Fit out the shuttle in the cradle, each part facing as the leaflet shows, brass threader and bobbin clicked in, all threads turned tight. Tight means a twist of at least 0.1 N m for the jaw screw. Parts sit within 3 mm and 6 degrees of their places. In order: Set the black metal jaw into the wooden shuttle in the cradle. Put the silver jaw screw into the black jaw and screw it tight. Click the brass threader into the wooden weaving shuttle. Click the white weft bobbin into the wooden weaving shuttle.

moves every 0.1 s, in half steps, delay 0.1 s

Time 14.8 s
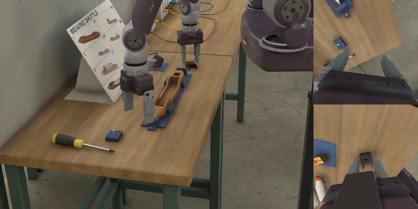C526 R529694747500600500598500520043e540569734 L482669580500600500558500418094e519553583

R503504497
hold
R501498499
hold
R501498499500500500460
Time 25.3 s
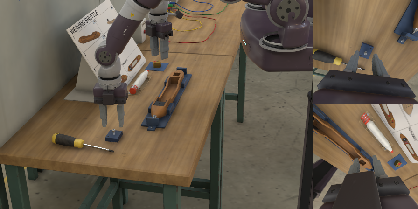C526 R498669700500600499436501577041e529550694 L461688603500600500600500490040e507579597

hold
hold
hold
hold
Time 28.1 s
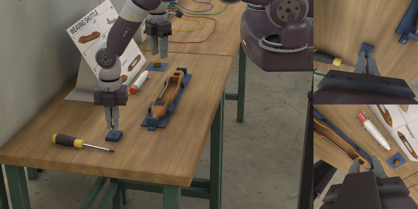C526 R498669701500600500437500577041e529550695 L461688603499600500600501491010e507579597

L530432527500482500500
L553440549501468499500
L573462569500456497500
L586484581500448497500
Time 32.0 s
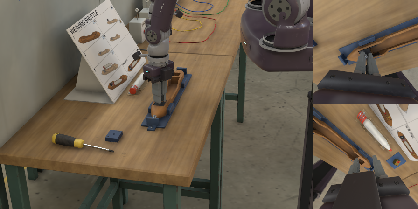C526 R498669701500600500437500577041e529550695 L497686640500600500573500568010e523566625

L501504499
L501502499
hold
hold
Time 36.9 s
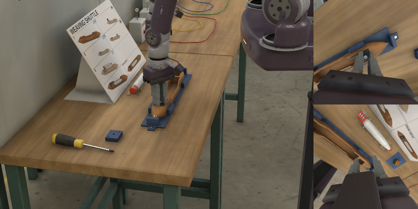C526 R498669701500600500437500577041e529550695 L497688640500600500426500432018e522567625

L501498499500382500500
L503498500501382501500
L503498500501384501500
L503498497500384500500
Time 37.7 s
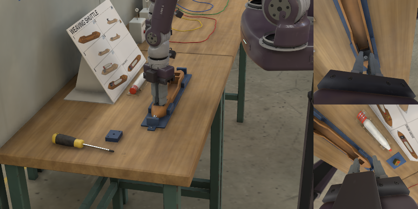C526 R498669701500600500437500577041e529550695 L497688640500600500582500443018e522567625

L501498499501384501500
L501498499501400501482
L501498499500482500500
L501498499500570500500
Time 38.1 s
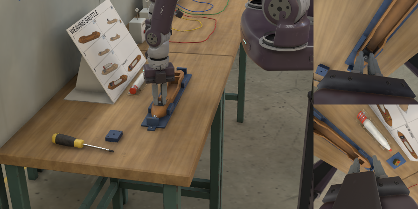C526 R498669701500600500437500577041e529550695 L497688640500600500597500523010e522567625

L501498499500610500500
L501498499500618500500
L501498499500618500500
L501498499500618500500
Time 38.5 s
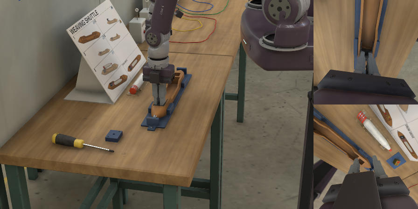C526 R498669701500600500437500577041e529550695 L497688640500600500590500456010e522568625

L501498499500618500500
L501498499500616500500
L501498499500616500500
L501498499500618500500
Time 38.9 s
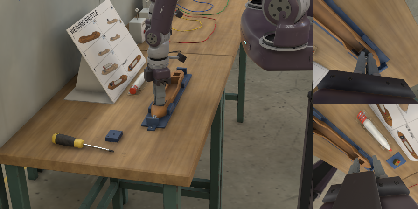C526 R498669701500600500437500577041e529550695 L497688640500600500522500402010e523568625

L504498499500618500500
L504498499500616500500
L501498499500616500500
L501498499500618500500
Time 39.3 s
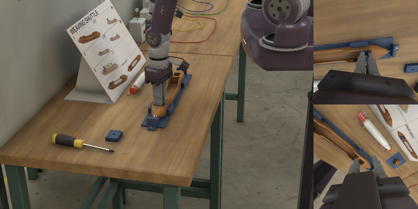C526 R498669701500600500437500577041e529550695 L497688640500600500437500422010e523568625

L501498499500616500500
L501498499500616500500
L501498499500618500500
L501498499500618500500
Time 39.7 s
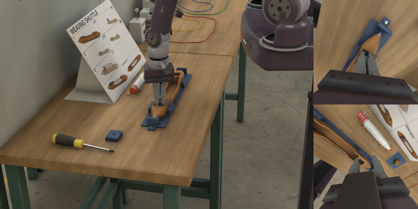C526 R498669701500600500437500577041e529550695 L497688640500600500400500500010e523568625

L501498499500616500500
L501498499500616500500
L503498497500616500500
L503498497500618500500
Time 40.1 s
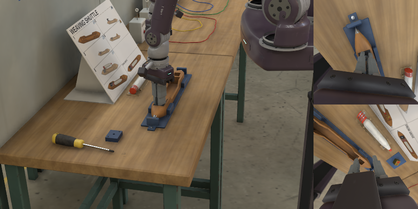C526 R498669701500600500437500577041e529550695 L497688640500600500438500578010e523568625

L501498499500618500500
L501498499500608500500
L501498499500566500500
L503498497500524500500
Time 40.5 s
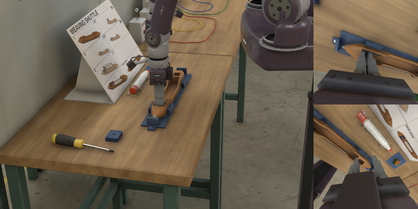C526 R498669701500600500437500577041e529550695 L497688640500600500520500598010e523568625

hold
hold
L501498499500450500510
L501498499500400500508
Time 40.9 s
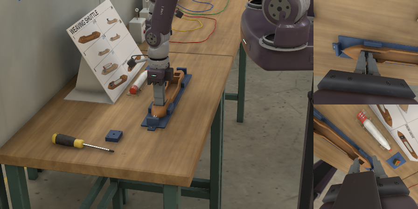C526 R498669701500600500437500577041e529550695 L497688640500600500530500595010e523568625

L501498499501384501500
L501498499500382500500
L504500499500382500500
L503500500500384500500
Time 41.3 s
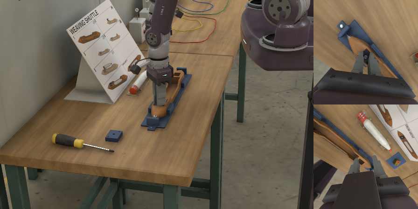C526 R498669701500600500437500577041e529550695 L497688640500600500450500587018e523568625

L501498499500384500500
L501498499500382500500
L501498499500382500500
L501498499500384500500
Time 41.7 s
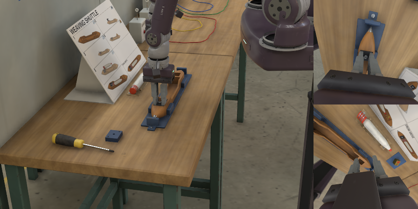C526 R498669701500600500437500577041e529550695 L497688640500600500401500515018e523568625

L503498497500384500500
L503498497500384500500
L501498499500382500500
L501498499500384500500
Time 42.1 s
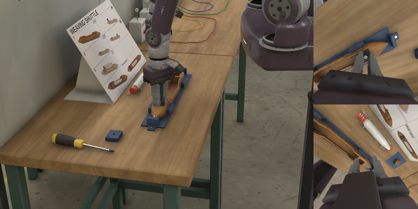C526 R498669701500600500437500577041e529550695 L497688640500600500426500433018e523568625

L503500497500384500500
L501500499500384500500
L501498499500382500500
L503498497501382501500
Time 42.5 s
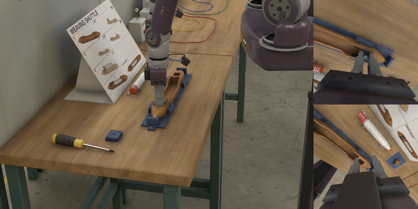C526 R498669701500600500437500577041e529550695 L497688640500600500506500400018e523568625

L503498497501382501500
L503498500500384500500
L503498500500384500500
L501500499500384500500
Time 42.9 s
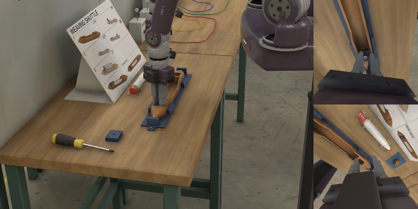C526 R498669701500600500437500577041e529550695 L497688640500600500582500443018e523568625

L501498499501384501500
L501498499501398501482
L501498499500482500500
L501498499500572500500
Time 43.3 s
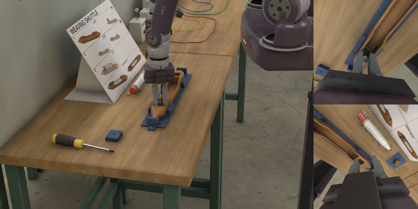C526 R498669701500600500437500577041e529550695 L497688640500600500597500524016e523568625

L501498499500610500500
L501498499500618500500
L501498499500618500500
L501498499500618500500
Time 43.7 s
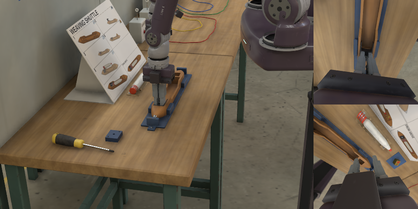C526 R498669701500600500437500577041e529550695 L497688640500600500590500456010e523568625

L501498499500616500500
L501498499500616500500
L501498499500616500500
L501498499500618500500
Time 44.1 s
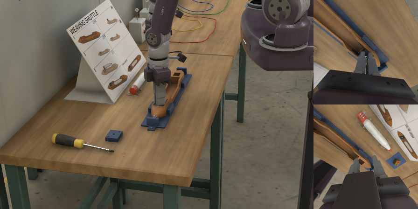C526 R498669701500600500437500577041e529550695 L497688640500600500522500402010e523568625

L501498499500618500500
L503498497500616500500
L503498497500616500500
L501498499500618500500
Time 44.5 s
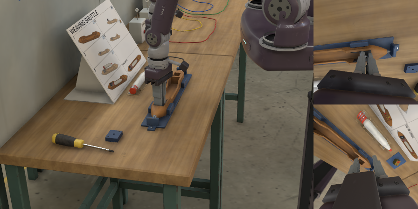C526 R498669701500600500437500577041e529550695 L497688640500600500437500422010e523568625

L501498499500618500500
L501498499500616500500
L503498497500616500500
L504498499500618500500
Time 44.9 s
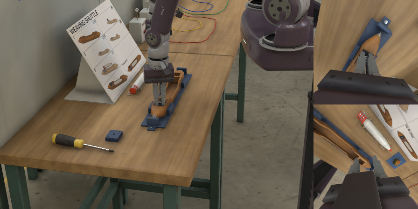C526 R498669701500600500437500577041e529550695 L497688640500600500400500500010e523568625

L504498499500618500500
L501498499500616500500
L501498499500616500500
L503498497500616500500
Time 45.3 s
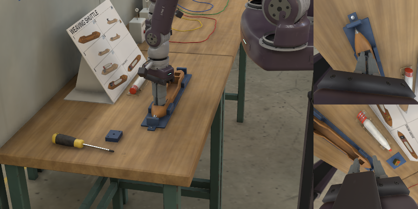C526 R498669701500600500437500577041e529550695 L497688640500600500438500578010e524568625

L503498497500616500500
Re501502499 L503498497500610500500e494498503
L503498497500568500500
hold
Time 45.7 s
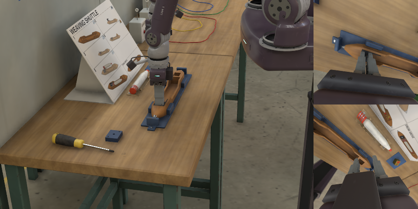C526 R498669701500600500437500577041e529550695 L497688640500600500520500598010e523568625

hold
L503498497500500500500
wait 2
L503498497500450500510
L503498497500400500508
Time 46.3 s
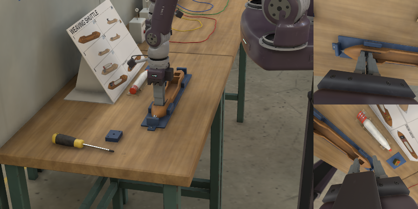C526 R498669701500600500437500577041e529550695 L497688640500600500530500596010e523568625

L501498499500384500500
L501500499500384500500
L501498499500384500500
L501498499500382500500
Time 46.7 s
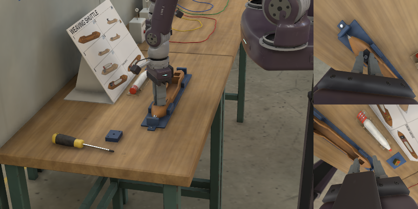C526 R498669701500600500437500577041e529550695 L497688640500600500451500587018e523568625

L501498499500382500500
L501498499500384500500
L501498499500384500500
L504500499500384500500
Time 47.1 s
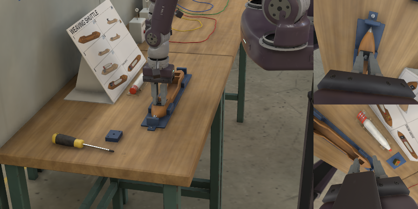C526 R498669701500600500437500577041e529550695 L497688640500600500401500515018e523568625

L504500499500382500500
L501498499500382500500
L501498499500382500500
L501498499500384500500
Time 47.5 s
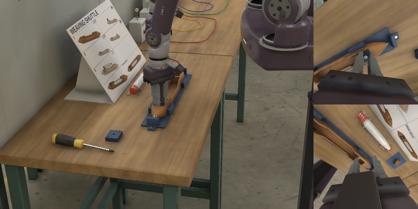C526 R498669701500600500437500577041e529550695 L497688640500600500426500432018e523568625

L501498499500384500500
L501498499500384500500
L501498499501384501500
L501498499501384501500
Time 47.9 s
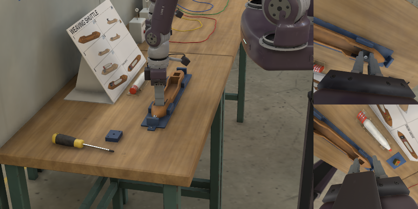C526 R498669701500600500437500577041e529550695 L497688640500600500507500400018e523568625

L501498499500382500500
L501498499500382500500
L501498499500382500500
L501498499500384500500
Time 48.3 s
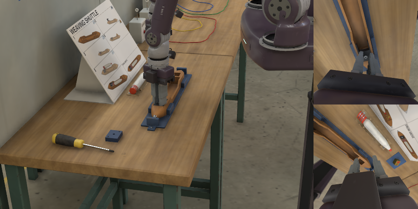C526 R498669701500600500437500577041e529550695 L497688640500600500582500443018e523568625

L501498499501384501500
L501498499500400503482
L503498497500482500500
L501500499500570500500
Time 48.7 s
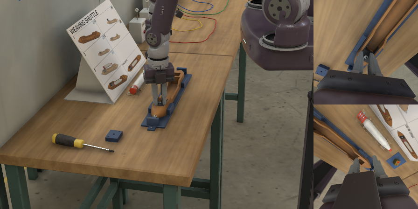C526 R498669701500600500437500577041e529550695 L497688640500600500597500523010e523568625

L501498499500610500500
L501498499500618500500
L501498499500618500500
L501498499500616500500
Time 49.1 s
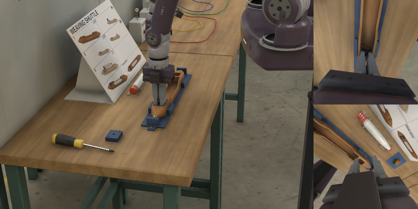C526 R498669701500600500437500577041e529550695 L497688640500600500590500456010e523568625

L501498499500618500500
L501498499500618500500
L503498497500616500500
L503498497500616500500
